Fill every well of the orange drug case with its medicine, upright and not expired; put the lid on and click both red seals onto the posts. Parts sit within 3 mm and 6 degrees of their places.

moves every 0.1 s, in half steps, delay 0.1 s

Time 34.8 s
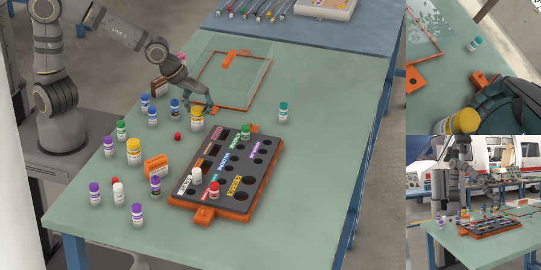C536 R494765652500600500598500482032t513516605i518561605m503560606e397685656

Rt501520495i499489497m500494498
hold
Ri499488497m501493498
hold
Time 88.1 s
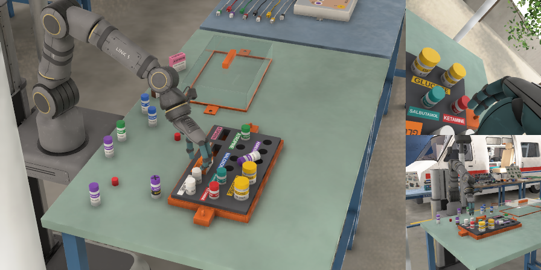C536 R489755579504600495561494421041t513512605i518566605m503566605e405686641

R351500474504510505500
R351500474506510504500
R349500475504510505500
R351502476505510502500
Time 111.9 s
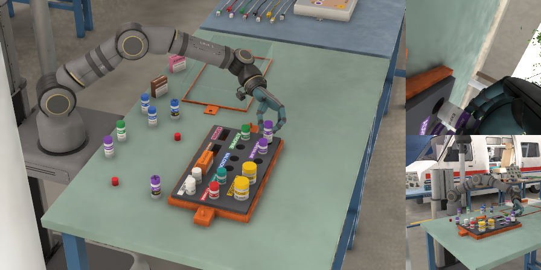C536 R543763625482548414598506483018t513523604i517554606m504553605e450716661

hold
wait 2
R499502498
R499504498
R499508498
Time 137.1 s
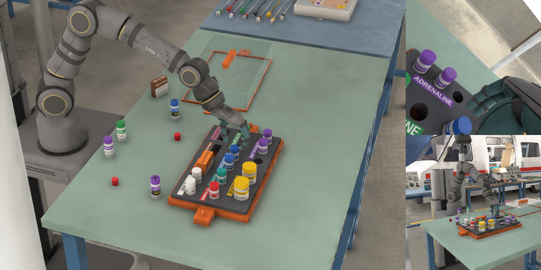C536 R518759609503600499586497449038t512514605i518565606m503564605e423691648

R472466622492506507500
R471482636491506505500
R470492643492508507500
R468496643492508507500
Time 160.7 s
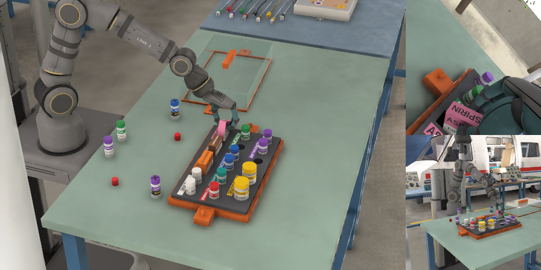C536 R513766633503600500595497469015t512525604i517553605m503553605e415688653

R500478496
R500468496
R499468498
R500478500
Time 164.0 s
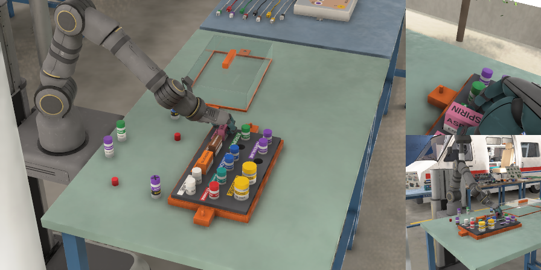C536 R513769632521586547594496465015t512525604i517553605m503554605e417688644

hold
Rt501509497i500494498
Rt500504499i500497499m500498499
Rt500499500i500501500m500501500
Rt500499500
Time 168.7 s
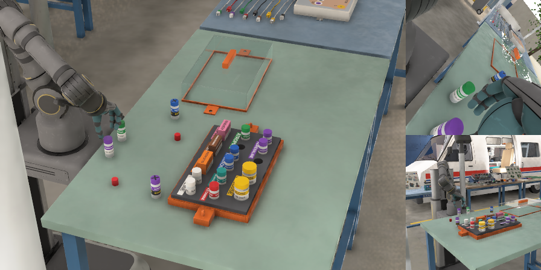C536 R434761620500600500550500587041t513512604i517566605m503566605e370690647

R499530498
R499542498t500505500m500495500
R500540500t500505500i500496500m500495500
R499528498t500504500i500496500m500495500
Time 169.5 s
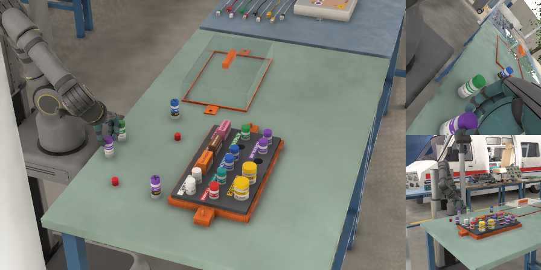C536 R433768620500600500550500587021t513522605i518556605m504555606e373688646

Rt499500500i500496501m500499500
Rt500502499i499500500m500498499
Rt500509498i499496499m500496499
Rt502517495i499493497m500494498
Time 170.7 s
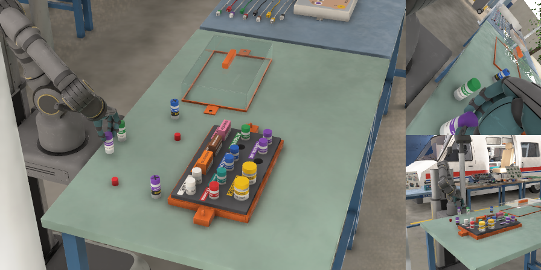C536 R434761620500600500550500587017t513524605i518554605m503553606e370690647

R544394492500516500500t501515495
R578414487500528500500t501517495i500490497m500493498
R610444481500538500500t501518494i500489496m500492497
R631472477500544500500t501519494
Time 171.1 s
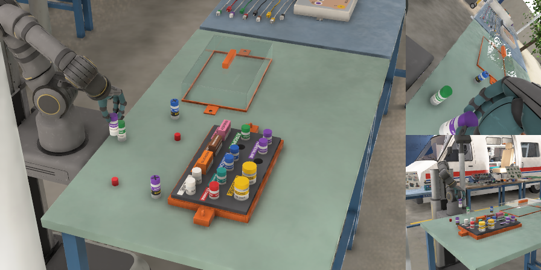C536 R443747618500600499560501580016t513524605i518554605m503553606e372689647

R641490475502548499500i499489496m501491496
R642498475502548499500
R644500474499550498500
R644502474499550498500
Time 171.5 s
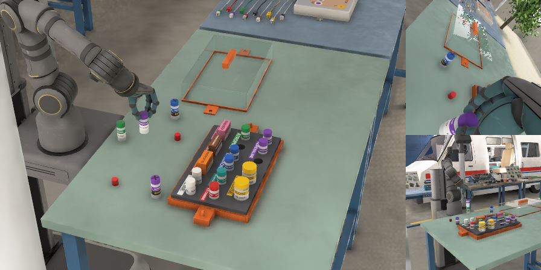C536 R465745614499600500578501562016t513524605i518553605m504553606e387685644

R645502476499550498500
R645502476499550498500
R644502474499550498500
R644502474499550498500
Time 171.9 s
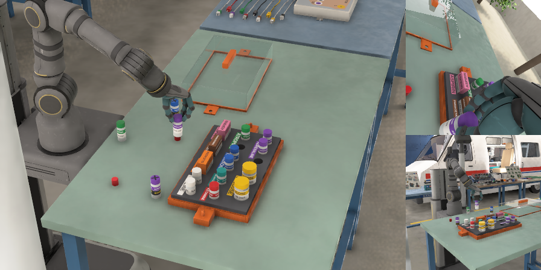C536 R487745611499600500592501539016t513524605i518553605m504553606e403685643

R644502474499550498500
R644502474499550498500
R642502475499550498500
R642504475499550496500
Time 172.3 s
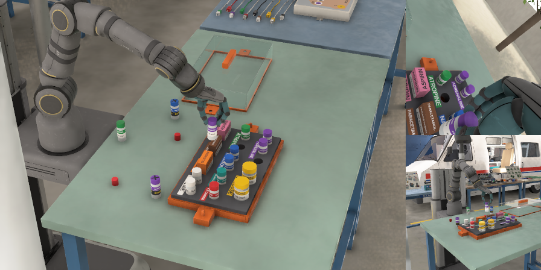C536 R510745607499600501599501513016t513524605i518553605m504553606e419689642

R642510475497550497500
R628530476497546499500
R602556482497536499500
R568570487499524498500
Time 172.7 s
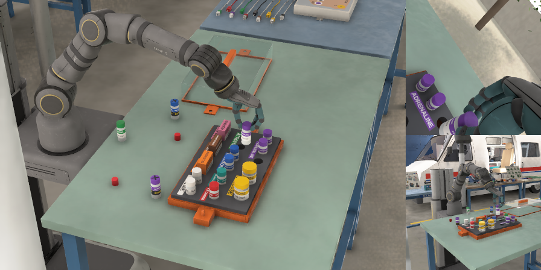C536 R530749604499600500599501488016t513524605i518553605m504553606e436699642

R535570491
R515552494499506498500
Rt501513496i499493498m500494498
hold
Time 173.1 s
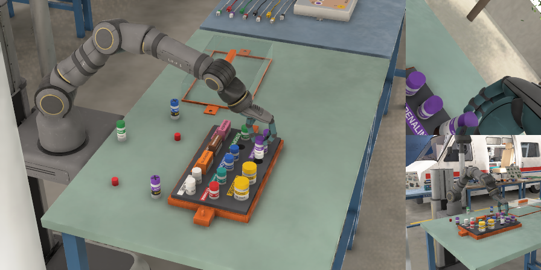C536 R535758603500600500598500483016t513524605i518553605m504553606e441703642

hold
R499500498t501514496
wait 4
R497498499
hold
hold
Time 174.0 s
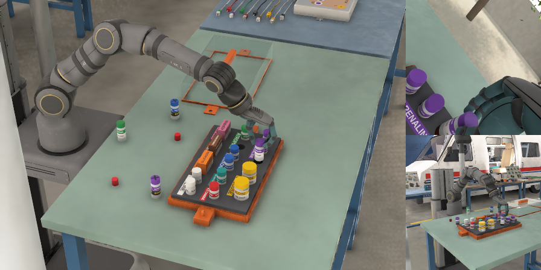C536 R535758603500600500598500483017t513524605i518554605m503553606e440703642

hold
hold
R498502501499500498500
R498506501497500497500
R496512501
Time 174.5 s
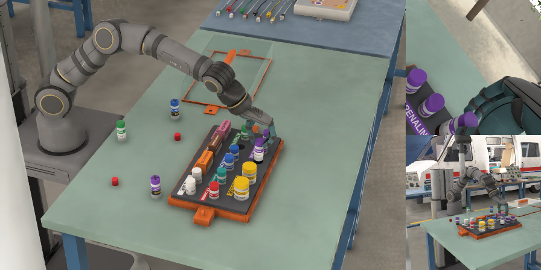C536 R535759603501600499598499483017t513524605i518554605m503553606e440702642

R498514501
R498514501
R500514500
R499514498
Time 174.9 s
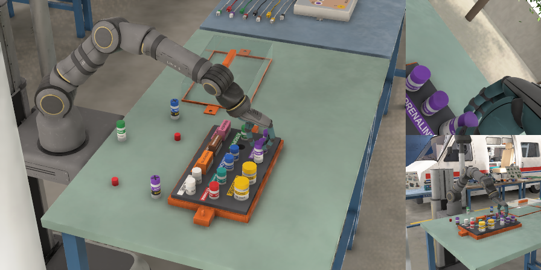C536 R534761603501600498598498483017t513524605i518554605m503553606e440702643

R499514498
R499516498
R499516498
R499516498
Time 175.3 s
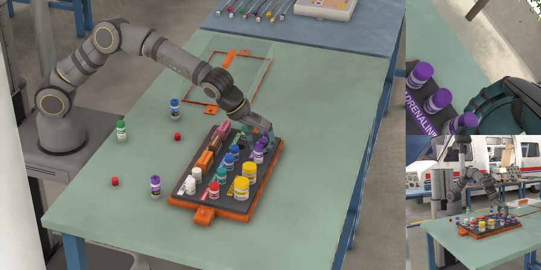C536 R534763603501600498598498483017t513524605i518554605m503553606e440702643

R499514498
R500514500
R500512500
hold
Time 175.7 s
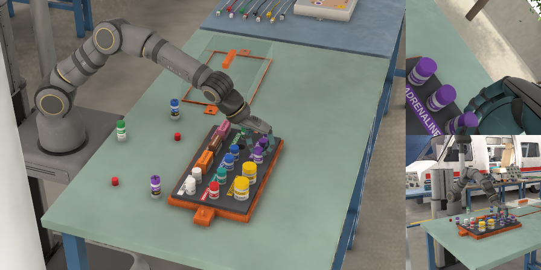C536 R535766603501600498598498483017t513524605i518554605m503553606e441703642

hold
hold
Rt500507498i500496499m500497499
Rt500499500i500499500m500499500
Ri500501500m500501500
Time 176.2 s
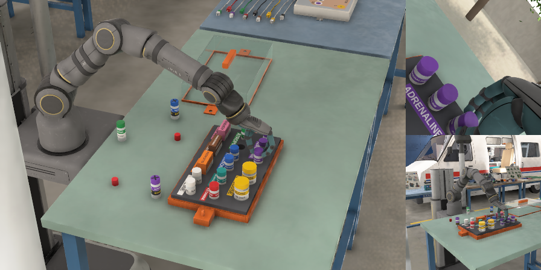C536 R535766603501600498598498483018t513523605i518554605m503553606e441703642

Rt500499500i500502500m500502500
Rt500499500i500503500m500503500
R499498498t500497500i500503500m500503500
R499480498t500492500i500508500m500509500e499498509
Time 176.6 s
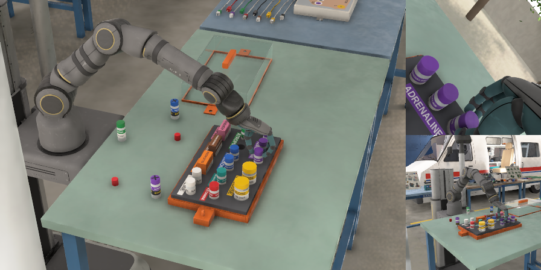C536 R534766603501600498598499483023t513521605i518557605m503556606e441703642

R496458500500498500500t500490500i500510500m500511499
R476440509500488500500t500493500i500508500
R449434518500476500500
R421448529500464500500m500501500
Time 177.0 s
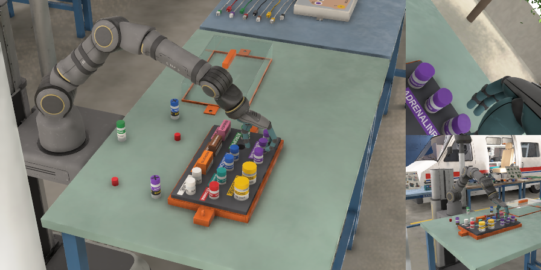C536 R532759604501600498599498487041t513513605i518566605m503567605e437700643

R402466536500454500500
R393484539500450500500
R389494541501446502500
R389498541501446502500
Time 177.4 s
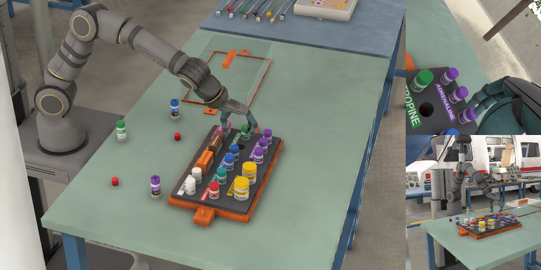C536 R516755610502600498599498513041t513512605i518566605m503567605e423691642

R389500541501446502500
R389500541503446501500
R387500542501446502500
R388500543501446504500
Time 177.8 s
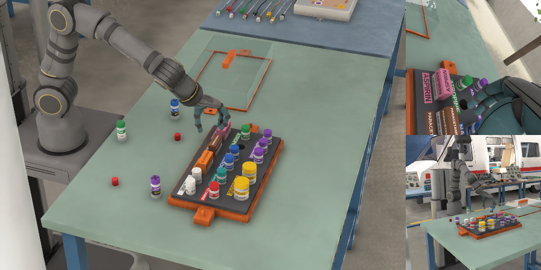C536 R498755616502600499591498541041t513512605i518566605m503567605e411686643

R389500541501446504500
R389500541501446504500
R389500541501446502500
R389500541501446502500
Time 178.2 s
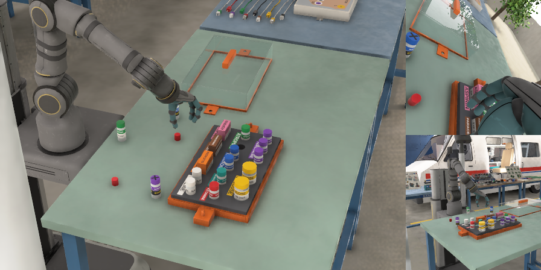C536 R481755623502600499575499566041t513512605i518566605m503567605e400685644

R389500541501446502500
R389500541501446504500
R389500541501448504500
R389500541501448504500e426512507
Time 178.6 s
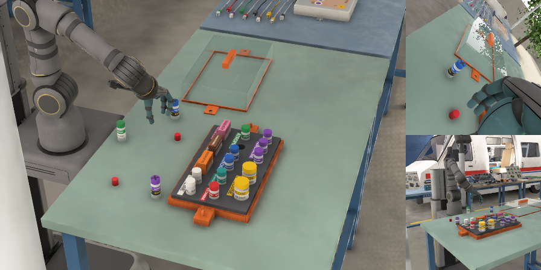C536 R463755630502600500553499585041t513512605i518566605m503567605e388685646

R389502539501448502500
R394510537501448502500
R403520533501452502500
R427530526500464504500
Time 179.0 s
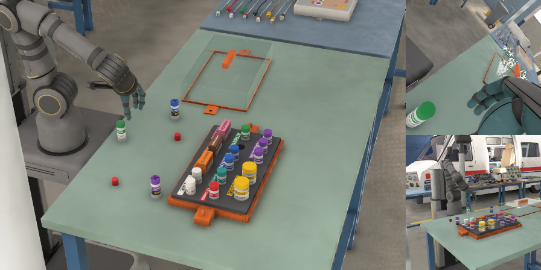C536 R446756636502600500528500596041t513512605i518566605m503567605e376687647

R451536517500476504500
R476530509
R491518504501494502500
hold
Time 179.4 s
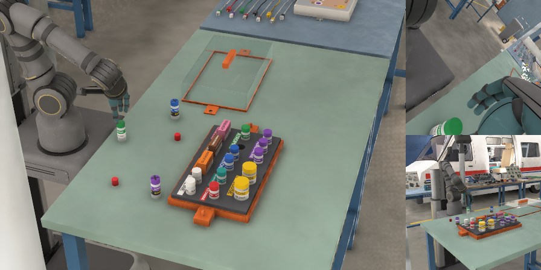C536 R440761639500600500518500598041t513512605i518566605m503567605e374688648

hold
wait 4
R504500499
hold
hold
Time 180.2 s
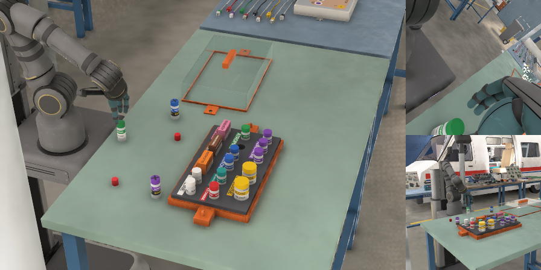C536 R440761639500600500518500598041t513512605i518566605m503567605e374688647

hold
hold
R499514498t500506500i500495500m500495500
R499530498
R499540498i500495500m500495500
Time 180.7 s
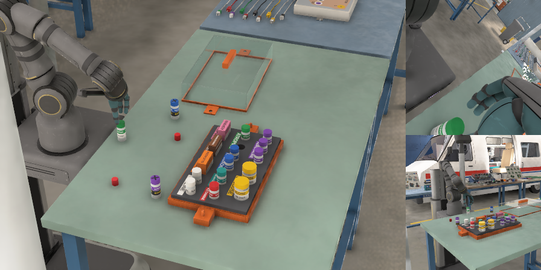C536 R440763639500600500518500598035t513516605i518563605m503563605e375688647

R501540497t500505500i500495500m500495500
R499528498t500505500i500495500m500495500
Rt500505500i500495500m500495500
Rt500505500i500495500m500495500
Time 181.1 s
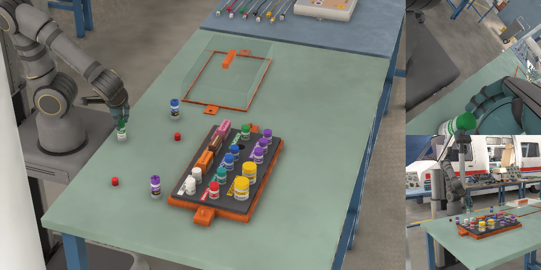C536 R440768639500600500518500598024t513521605i518558605m503558605e377687647

Rt500505500i500495500m500495500
Rt500505500i500494500m500495500
Rt500502499i500498499m500499499
Rt500510497i499495498m501498499
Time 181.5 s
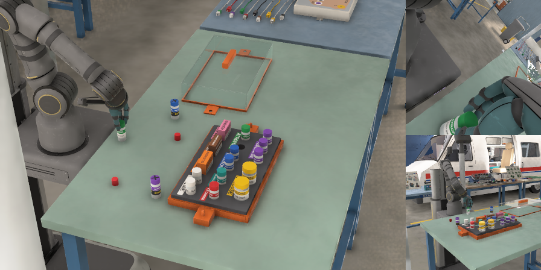C536 R440768639500600500518500598019t513523605i518554606m503554606e377687647

Rt501517494i499491497m501496498
Rt502521493i499488496m501494498
hold
Rm500493497
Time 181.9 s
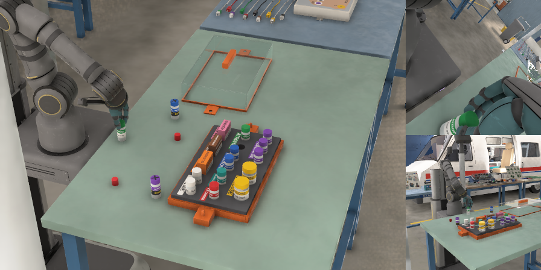C536 R440768639500600500518500598016t513525604i518554605m504555605e377687647

hold
R502490499i499488496
R502472499
R507446497500502500500
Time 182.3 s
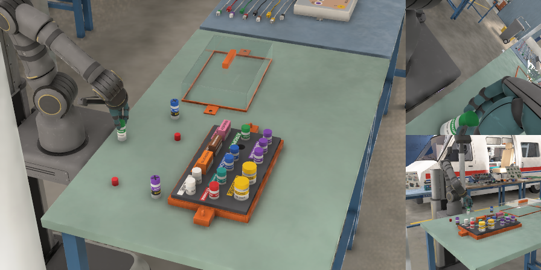C536 R440767639500600500518500598016t513525604i518554605m503554605e377687647

R517418493500504500500
R541406489500514500500
R571408483500524500500
R600428476500536500500
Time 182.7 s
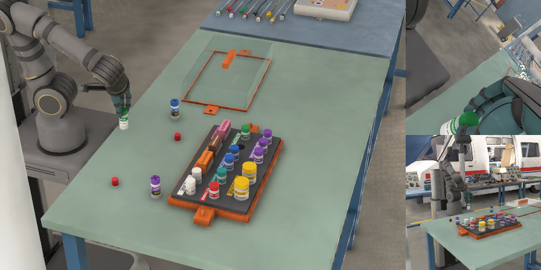C536 R445754637500600500523500597016t513525604i518554605m503554605e375688647

R621452470500544500500
R631474468500548500500
R637488466501548497500
R640498467501550497500
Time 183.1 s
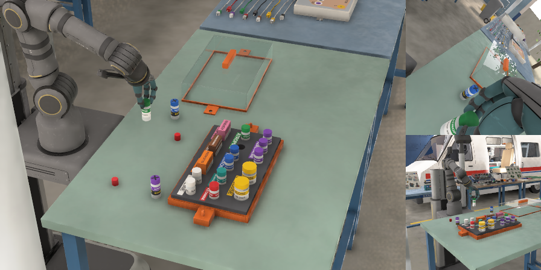C536 R464747633499600500546501589016t513525604i518554605m503554605e389685646

R639500465499550498500
R639502465499550498500
R639502465499550498500
R639502465499550498500
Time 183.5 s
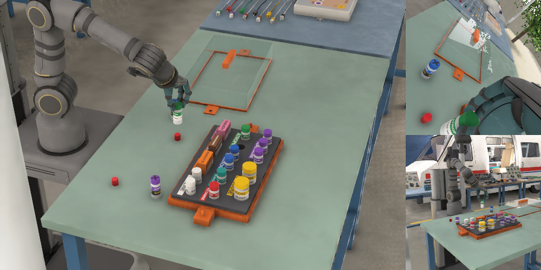C536 R486747628499600500568501574016t513525604i518554605m503554605e404685644

R639502465499552498500
R639506465499552498500
R639512465499552498500
R629524467499546498500
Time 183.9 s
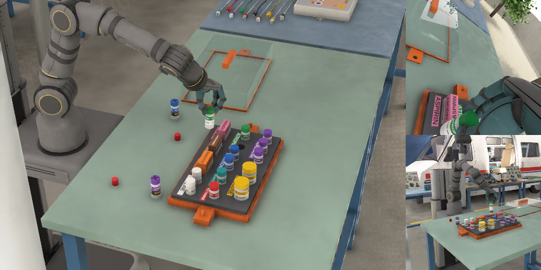C536 R508748623499600500585501552016t513525604i518554605m503554605e419689642

R613544471499540498500
R584556478499530498500
R550558485499520498500
R522546491
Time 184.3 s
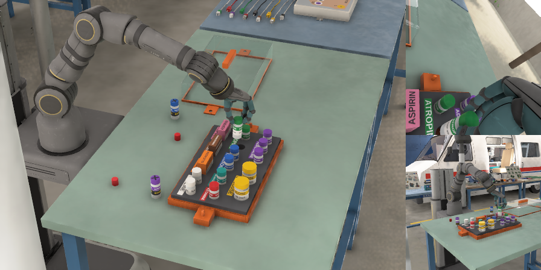C536 R523755619499600500593501536016t513525604i518554605m503554605e431695641

hold
hold
hold
R500500500
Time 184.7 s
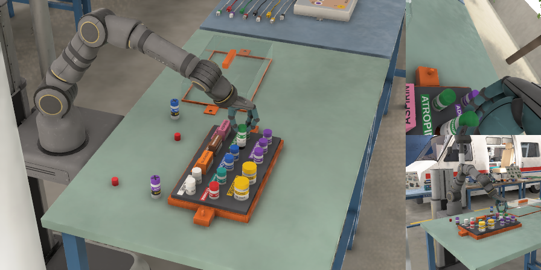C536 R524758619500600500594500534016t513525604i518554605m503554605e432696641

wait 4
R497498499
hold
hold
hold
R500500500
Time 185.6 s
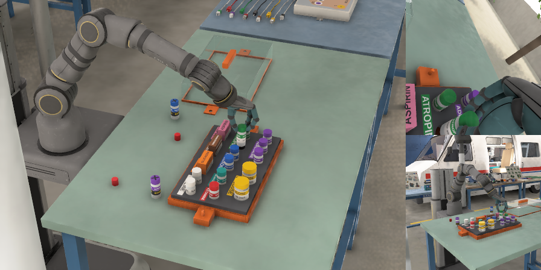C536 R524758619500600500594500534016t513525604i518554605m503554605e431696641

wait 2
R497504499501500497500
R496508500502500495500
R495512498
R497514499
R499516498
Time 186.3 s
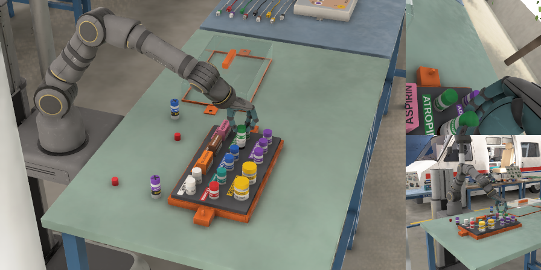C536 R523760619502600501594498534016t513525604i518554605m503554605e431695641

R499516498
R499516498
R499516498
R499516498
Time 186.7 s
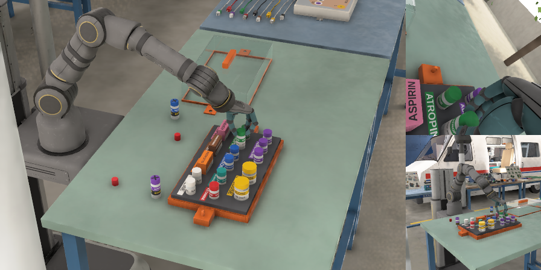C536 R523762619502600501594498534016t513525604i518554605m503554605e431696641

R500516500
R500514500
R500514500
R500512500
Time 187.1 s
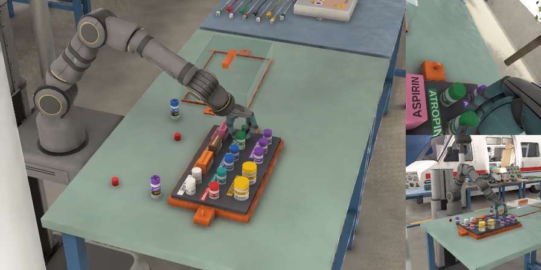C536 R523765619502600501594498534016t513525604i518554605m503554605e432696640

R499510498
hold
hold
hold
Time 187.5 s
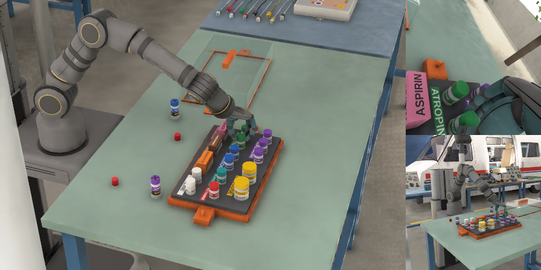C536 R523766619502600501594498534016t513525604i518554605m503554605e432696640

Rt501509498i500494498m500496499
Rt500499500i500499500m500499500
Ri500501500m500501500
Rt500499500i500502500m500502500
Rt500499500i500503500m500503500
R500498500t500498500i500503500m500503500
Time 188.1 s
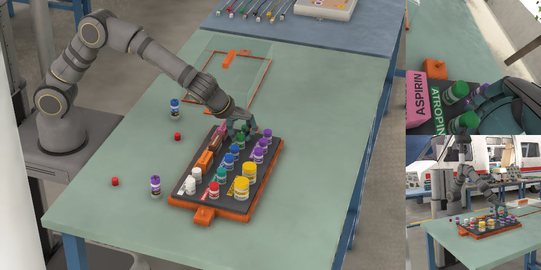C536 R523766619502600501594498534020t513523605i518556605m503556605e432696640

R500480500t500491500i500508500m500508500
R501460504
R500434522500504500500m501506500
R498422550500508500500
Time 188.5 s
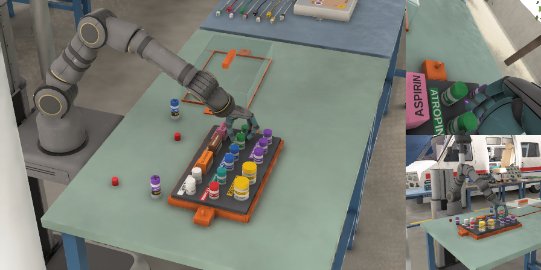C536 R523763619502600501594498534035t513516605i518563605m503563605e431695641

R495430588500516500500i499501500
R494450616500522500500
R495472635500526500500
R494486644500528500500
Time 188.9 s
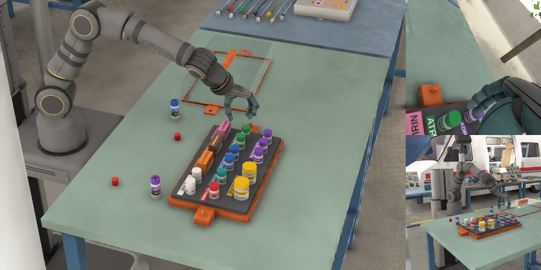C536 R523753633502600500597498525038t513514605i518564605m504565605e423691648

R495494648500528500500
R495498648501528502500e475494552
R495500648501528502500e485500555
R495498648501528502500e491504559
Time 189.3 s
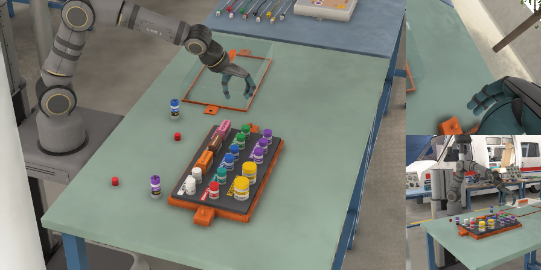C536 R522752656501600500599499511038t513514605i517564605m504565605e419689655

R493498648500528500500e495510564
R493498648502528499500
R493498648502528499500
R495500648502528499500
